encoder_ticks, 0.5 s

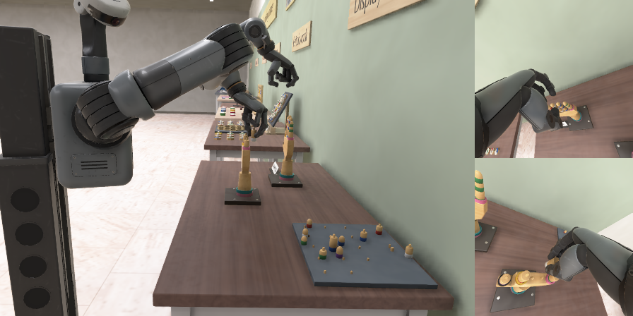R joints 117 28 -88 99 91 -100 132, 519 87 978, -1 1 -100, 74 -67 -1, 10, tips 17 32 124, 24 58 124, 6 59 125, -14 43 58. L joints 98 65 -61 70 -98 85 -151, 658 196 1123, 0 0 -100, -100 -3 0, 14, tips 17 -25 107, 26 -68 110, 6 -44 75, -13 -40 67. Torso joints 511. Base. Camera 130 -974 1156, 29 93 -23, 96 -29 3
3380,2363,1050,3170,3078,909,3554,10,17,32,124,24,58,124,6,59,125,-14,43,58,3163,2788,1350,2843,930,3010,325,14,17,-25,107,26,-68,110,6,-44,75,-13,-40,67,511,0,0,2048

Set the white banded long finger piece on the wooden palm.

3390,2311,1069,3154,3079,907,3557,0,18,39,122,25,54,123,6,55,122,-14,43,58,3163,2789,1350,2845,930,3009,326,14,17,-25,107,26,-67,109,6,-44,75,-13,-41,66,511,0,0,2048
